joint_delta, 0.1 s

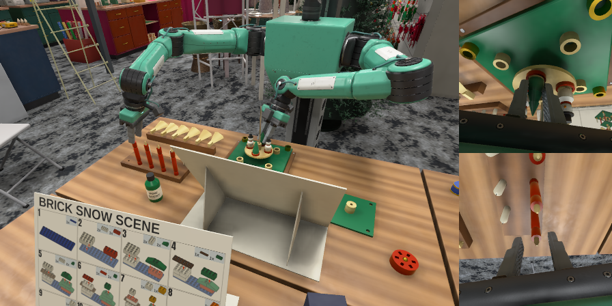R joints 98 35 -104 63 -95 87 -79, 764 -362 144, 8 -24 -97, 95 31 0, 36. L joints 95 23 -109 128 52 -72 91, 468 -2 82, 46 -20 -86, 41 91 1, 21. Torso joints 520. Base. Camera 1243 337 606, -69 -44 -57, -52 85 -3

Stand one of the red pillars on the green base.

R477501497489491476496500 L500500500500500500500479 B500500500
